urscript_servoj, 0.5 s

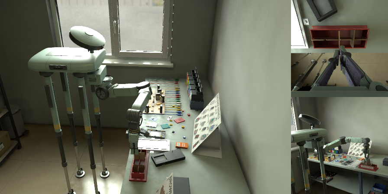R joints 21 106 92 80 74 91 -99, 505 -516 891, 0 0 -100, -3 -100 0, 2. Torso joints 609. Base. Camera 639 -1603 1809, -6 89 -46, 100 6 0
servoj([0.3627, 1.8442, 1.6086, 1.3954, 1.2931, 1.5821, -1.7267])
rq_move(251)
set_torso([0.609])
set_base([0.000, 0.000, 0.0000])

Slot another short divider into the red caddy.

servoj([0.3622, 1.8284, 1.6228, 1.4047, 1.3062, 1.5631, -1.7318])
rq_move(255)
set_base([0.000, 0.000, -0.0001])
